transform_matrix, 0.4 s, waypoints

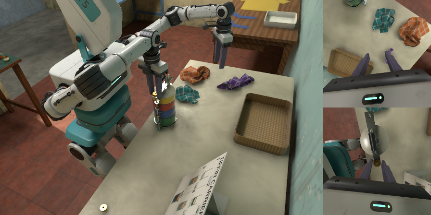R 321 53 241, 0 0 -100, 96 -27 0, 34. L 510 393 247, 0 0 -100, -59 81 0, 60. Base. Camera 737 -621 855, -38 65 -66, 89 45 -6
right matrix: 0.269 0.963 0.003 0.321 0.963 -0.269 0.003 0.053 0.004 0.002 -1.000 0.241; gripper: 0.034
left matrix: -0.806 -0.592 0.001 0.510 -0.592 0.806 0.002 0.393 -0.002 0.001 -1.000 0.247; gripper: 0.060
base: 0.000 0.000 0.000

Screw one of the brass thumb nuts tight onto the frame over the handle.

right matrix: -0.514 0.858 -0.001 0.321 0.858 0.514 -0.002 0.053 -0.001 -0.001 -1.000 0.241
